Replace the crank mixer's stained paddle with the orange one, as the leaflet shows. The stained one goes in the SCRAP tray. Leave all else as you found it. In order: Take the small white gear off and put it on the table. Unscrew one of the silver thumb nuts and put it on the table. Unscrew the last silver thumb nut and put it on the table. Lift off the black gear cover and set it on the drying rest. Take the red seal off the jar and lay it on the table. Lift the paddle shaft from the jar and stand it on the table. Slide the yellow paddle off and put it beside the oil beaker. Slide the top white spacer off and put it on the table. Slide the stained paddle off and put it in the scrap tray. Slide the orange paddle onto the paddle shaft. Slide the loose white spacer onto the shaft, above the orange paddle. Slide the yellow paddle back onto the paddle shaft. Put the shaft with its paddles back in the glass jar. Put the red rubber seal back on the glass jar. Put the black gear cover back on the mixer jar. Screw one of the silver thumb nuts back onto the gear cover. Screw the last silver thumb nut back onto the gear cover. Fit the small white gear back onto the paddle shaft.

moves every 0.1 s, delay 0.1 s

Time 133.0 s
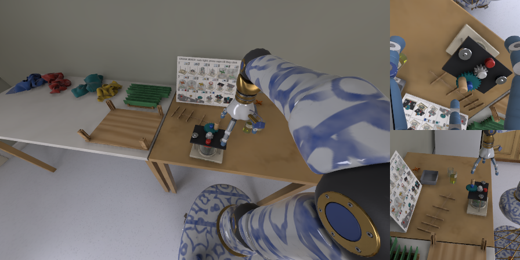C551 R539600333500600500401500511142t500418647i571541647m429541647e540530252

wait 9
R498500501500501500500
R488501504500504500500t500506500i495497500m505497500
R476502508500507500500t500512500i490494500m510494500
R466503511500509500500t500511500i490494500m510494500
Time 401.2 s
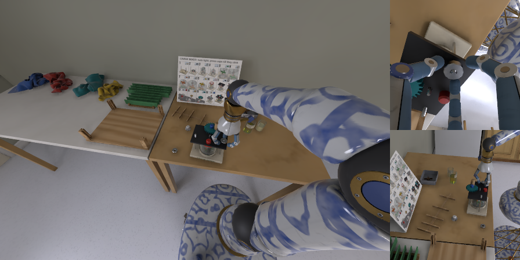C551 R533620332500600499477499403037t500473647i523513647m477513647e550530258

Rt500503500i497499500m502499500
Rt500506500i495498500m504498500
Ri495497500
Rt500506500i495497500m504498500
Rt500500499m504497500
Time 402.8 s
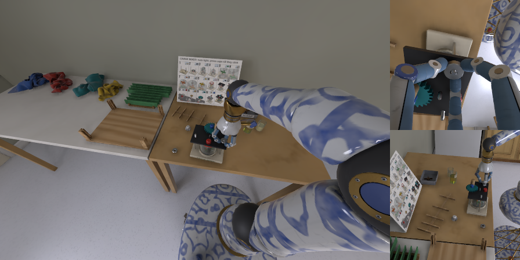C551 R533620332500600500430500428023t500479646i515509646m483511646e549530257

R501500500500556500500t500516493i485490491m516488490
R501499500499556500500t500516492i484489490m517487489
R501499500499556500500i484488490
R501500499500556500500m518487489
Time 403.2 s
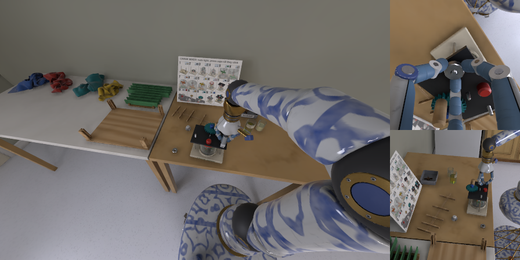C551 R533620332500600500400500503022t500480646i515510645m483511646e547530257

R501499499500556500500
R501499499500555500500
R501499499500555500500
R502499499500556501500
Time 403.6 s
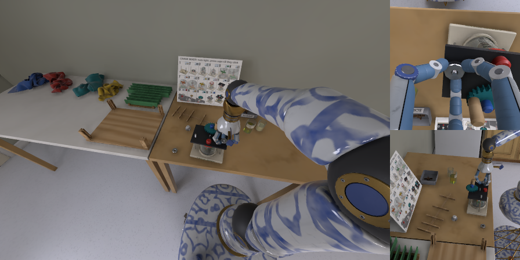C551 R533620332500600500434500575022t500481646i515510646m483512646e546530257

R502500499500556501500e502500500
R501500499500556500500t500515493i483487489m516485489
R501499499499556500500
R501499498499556500500
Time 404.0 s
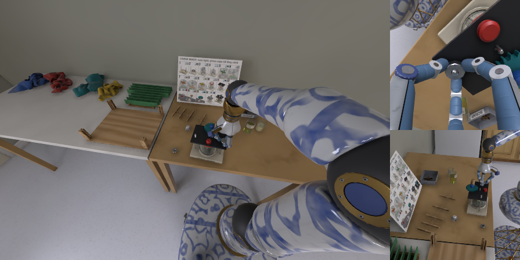C551 R533620333500600500511500599022t500481646i516510646m484512645e546530257

R501499498500556500500
R501499498500556500500
R501499498500555500500
R501500498500555500500
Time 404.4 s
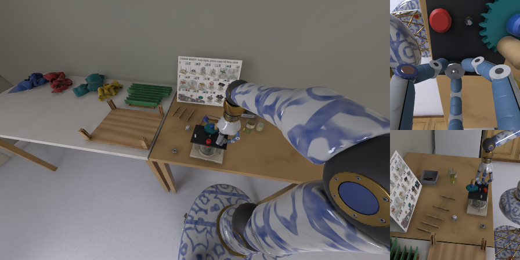C551 R533620333500600500581500559022t500481646i516510646m484511645e545530257

R501500498500556500500
R500499498500556500500m514485490
R500499498500556500500
R500500498500556501500
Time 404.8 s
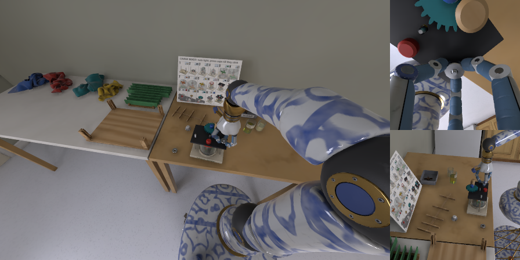C551 R533620333500600500598500480022t500480646i516509646m484511645e544530257

R500500498500555501500
R500499499499552500500
R499499499499533500500
R499500499500512500500
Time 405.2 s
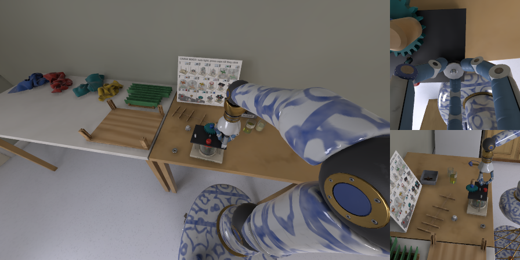C551 R533620332500600500563500422022t500479646i516509645m484510645e543530257

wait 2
Rt500513495i487492493m511490494
Rt500504498i495497498m504496498
Rt500499500i501500500m499500500
Rt500499500i501501500m499501500
Rt500499500i501501500m498501500
Rt500498500i501501500m498501500
R500500500t500494500i505503500m495502500
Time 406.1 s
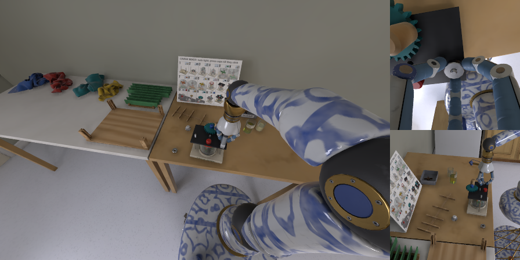C551 R533620332500600500562500421027t500477647i518510646m482511646e543530257

Rt500492500i508505500m494503501
Rt500491500m494503501
hold
R500498500
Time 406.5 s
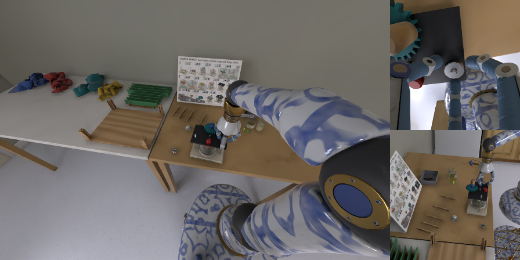C551 R533620332500600500562500421042t500469647i525514646m476514646e543530257

R500489500t500501500m498501500
R497480500500498500500t500503500
R483479502500485500500
R466484504500471500500
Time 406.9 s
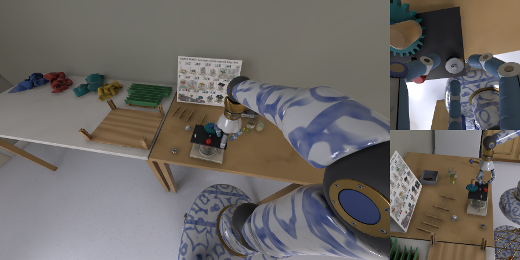C551 R531615332500600500565500424045t500469647i526515646m474515646e544530255

R455492505499465500500
R450498506500464500500
R449500506500463500500
R449501506500463501500
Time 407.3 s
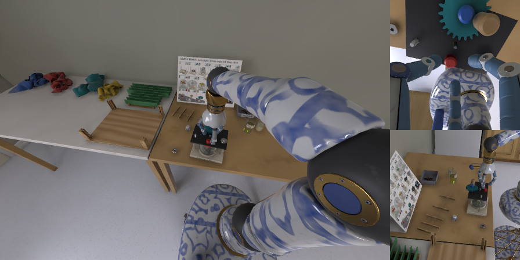C551 R512612335501600500594499466044t500470647i526515646m474515646e539530262

R449502506500464501500
R448503506500464501500
R449506506500463501500e475506520
R452512506500463501500
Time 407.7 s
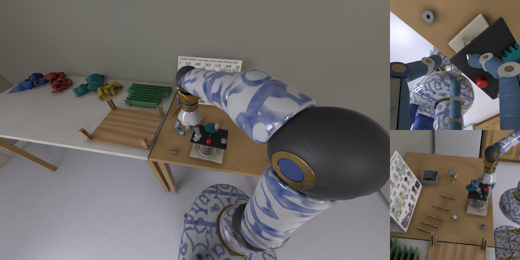C551 R490612337501600499598499520044t500470647i526515646m474515646e529532271

R459524505501464501500
R469536504501464501500
R482545502500464501500
R492549501500464501500
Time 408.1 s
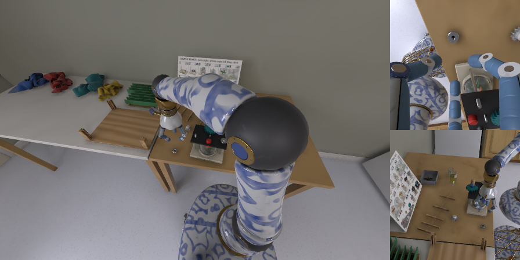C551 R475622339501600500578499563044t500470647i526515646m474515646e522535278

R499546501500464501500
R501538500501466501500
R502522500501479501500
R501507500
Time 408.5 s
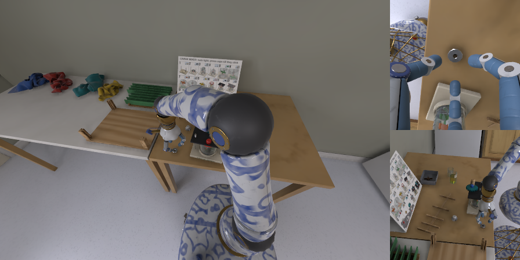C551 R473642339501600500531500595044t500470647i526515646m474515646e517539285

R501500500500499501500
hold
hold
R500501500500493500500t500503500i498499500m502499500
